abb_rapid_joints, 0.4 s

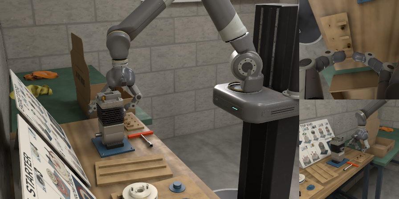R joints 32 23 22 108 -27 59 -7, 552 -115 911, 0 0 -100, 97 -22 0, 13, tips 0 -19 158, 30 124 157, 0 17 160, -30 123 159. Torso joints 680. Base. Camera 898 1036 1364, -35 -88 -33, -92 38 -2
MoveAbsJ [31.8,23.2,22.3,108.4,-27.0,59.3,-6.9], vmax, fine, tool0;
g_MoveTo 12.7;
Set_thumb [0.0,-19.3,157.7];
Set_index [30.3,124.5,157.2];
Set_middle [0.0,16.7,160.1];
Set_ring [-30.3,122.7,158.9];
Set_torso [680.5];
Set_base [0.0,0.0,0.0];

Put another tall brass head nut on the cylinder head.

MoveAbsJ [31.5,23.9,21.9,108.8,-26.9,58.0,-5.9], vmax, fine, tool0;
g_MoveTo 12.6;
Set_thumb [0.0,-19.1,157.7];
Set_index [30.3,123.6,157.8];
Set_middle [0.0,16.3,160.1];
Set_ring [-30.3,125.2,156.4];
